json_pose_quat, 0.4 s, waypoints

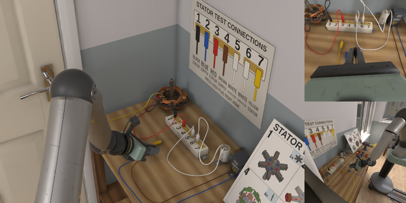R 458 -454 868, 8 -81 -58, -99 -15 8, 10. Camera -467 28 1859, 71 -37 -60, -47 -88 -2
{"arm": {"position": [0.458, -0.454, 0.868], "rotation": [0.322, 0.687, -0.566, 0.323], "gripper": 0.010}}

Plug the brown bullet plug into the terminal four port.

{"arm": {"position": [0.459, -0.471, 0.924], "rotation": [0.410, 0.817, -0.362, 0.182], "gripper": 0.000}}
